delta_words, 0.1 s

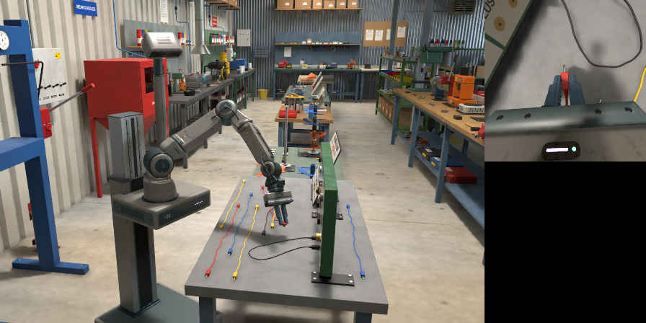R 167 700 1556, 20 81 -55, -94 0 -34, 12. Base. Camera 773, 0 28 96, 100 0 0

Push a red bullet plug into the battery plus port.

R right 8 up 22 near 8 ccw 13 close 12 B500500500
